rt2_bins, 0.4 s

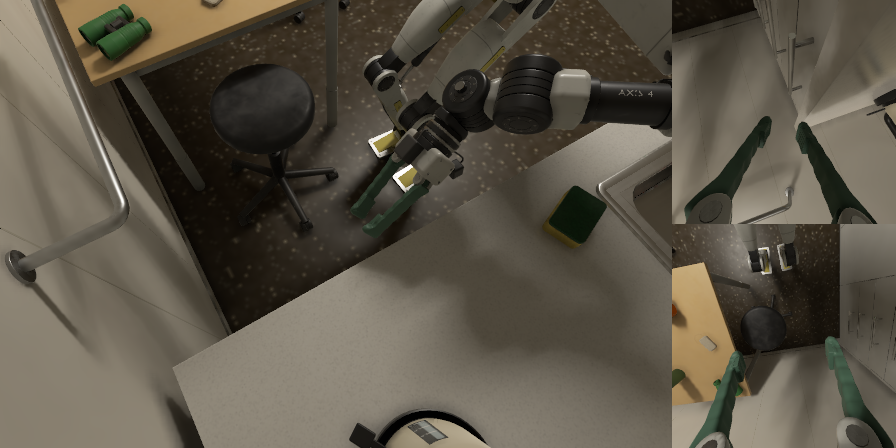R 433 17 393, 0 0 -100, 0 100 0, 124. L 585 474 163, 82 16 -55, 13 88 45, 40. Camera 776 689 805, -20 -33 -92, -87 50 0

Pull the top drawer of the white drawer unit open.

0 128 128 128 128 128 128 0 163 122 88 170 131 150 173
